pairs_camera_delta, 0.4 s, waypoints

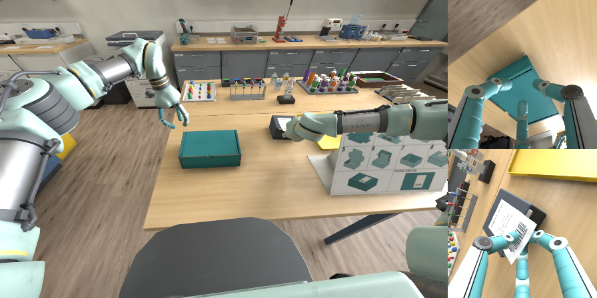R 304 -81 681, 17 -6 98, -4 100 7, 8, tips 0 -15 146, 12 7 146, -6 4 147. L -182 -109 606, 17 68 72, -5 -72 69, 39, tips 0 28 147, 24 -14 146, -24 -14 147. Base. Head -6 46. Camera 511, 0 -69 -72

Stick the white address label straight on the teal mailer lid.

R: position x=+0 y=-4 z=-7 grip=+1 thumb thumb_x=+0 thumb_y=+19 thumb_z=-10 index index_x=-23 index_y=-12 index_z=-15 middle middle_x=+21 middle_y=-12 middle_z=-18 | L: position x=+0 y=+0 z=+0 rotation rx=+0.0 ry=+0.0 rz=+0.0 grip=+1 thumb thumb_x=+0 thumb_y=+0 thumb_z=+0 index index_x=+0 index_y=+0 index_z=+0 middle middle_x=+0 middle_y=+0 middle_z=+0
